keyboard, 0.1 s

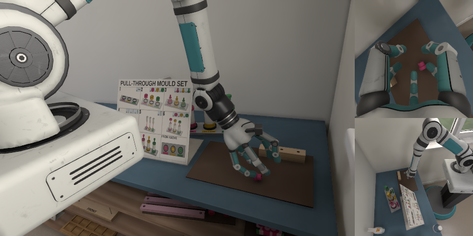R 192 426 530, 53 80 -28, -72 60 35, 64, tips 0 -40 147, 38 -12 147, 24 32 147, -23 33 147, -37 -13 147. Base. Camera 495, -6 42 90, 99 13 0

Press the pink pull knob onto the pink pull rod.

> a2 r2 w1 k2 l4
